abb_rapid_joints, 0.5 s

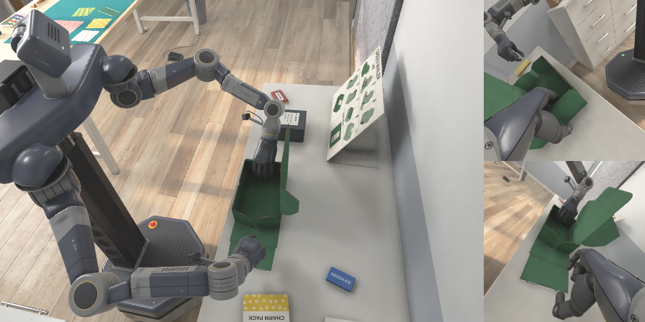R joints 44 71 -72 58 107 -77 -71, 579 -203 71, 2 14 -99, 21 97 15, 30, tips 16 15 109, 16 77 109, 6 44 74, -10 40 66, -21 39 59. L joints 34 87 -109 53 -44 72 86, 552 184 25, 0 4 -100, 19 98 4, 27, tips 15 -33 124, 21 -77 125, 4 -73 125, -13 -71 121, -28 -73 110. Torso joints 518. Base. Camera 726 -608 973, -20 64 -74, 97 21 -8
T_ROB_R: MoveAbsJ [43.5,70.6,-72.3,58.0,106.7,-77.0,-70.7], vmax, fine, tool0;
T_ROB_R: g_MoveTo 29.9;
T_ROB_R: Set_thumb [15.8,15.4,108.5];
T_ROB_R: Set_index [15.8,76.9,108.7];
T_ROB_R: Set_middle [6.3,43.7,74.0];
T_ROB_R: Set_ring [-9.8,39.7,65.6];
T_ROB_R: Set_little [-21.2,38.6,59.2];
T_ROB_L: MoveAbsJ [33.7,87.0,-109.1,53.0,-44.4,72.0,86.4], vmax, fine, tool0;
T_ROB_L: g_MoveTo 27.2;
T_ROB_L: Set_thumb [14.8,-32.9,124.1];
T_ROB_L: Set_index [20.7,-76.8,125.2];
T_ROB_L: Set_middle [4.1,-73.4,125.4];
T_ROB_L: Set_ring [-12.6,-70.7,121.3];
T_ROB_L: Set_little [-28.0,-73.4,109.8];
Set_torso [517.8];
Set_base [0.0,0.0,0.0];

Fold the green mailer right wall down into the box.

T_ROB_R: MoveAbsJ [43.2,69.1,-72.6,58.4,105.4,-74.6,-69.9], vmax, fine, tool0;
T_ROB_R: g_MoveTo 11.4;
T_ROB_R: Set_thumb [16.6,25.2,105.0];
T_ROB_R: Set_index [18.0,65.8,104.7];
T_ROB_R: Set_middle [6.3,43.6,72.5];
T_ROB_R: Set_ring [-9.9,39.9,65.0];
T_ROB_R: Set_little [-21.0,39.1,58.2];
T_ROB_L: MoveAbsJ [35.3,93.7,-106.3,56.7,-42.2,75.5,90.8], vmax, fine, tool0;
T_ROB_L: g_MoveTo 36.7;
T_ROB_L: Set_thumb [14.3,-21.9,124.2];
T_ROB_L: Set_index [20.7,-73.0,125.1];
T_ROB_L: Set_middle [4.1,-72.9,125.4];
T_ROB_L: Set_ring [-12.6,-73.5,121.2];
T_ROB_L: Set_little [-28.0,-75.4,108.8];
